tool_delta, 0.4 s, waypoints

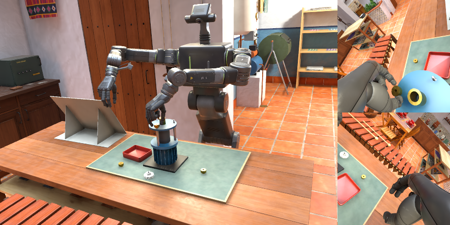R -323 404 1350, 0 100 0, -33 0 -94, 41, tips 15 19 124, 24 75 126, 6 75 125, -10 40 66, -22 39 59. L -87 444 1134, 1 100 0, 97 -1 23, 15, tips 15 -26 124, 15 -68 126, 7 -43 69, -10 -40 61, -21 -39 55. Base. Camera 1519, -2 33 94, 100 7 0

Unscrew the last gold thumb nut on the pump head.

R500500500500500500501t500500500i500499500m500500500r500500500l500500500 L500498502501501557493t500494499i501509498m499499504r500500504l500500504 B500500500
